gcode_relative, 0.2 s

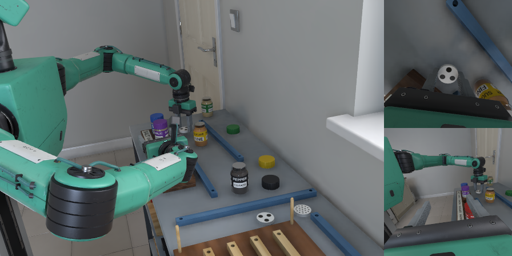R 444 19 201, -37 93 -1, 93 37 -1, 84. L 506 461 39, 1 1 -100, 79 -61 0, 45. Base. Camera 585 -1003 639, -3 92 -38, 100 0 -9

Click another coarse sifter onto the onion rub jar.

T2 G91 G1 X23.3 Y38.4 Z38.3 A-0.2 B0.2 C17.0 S35.0
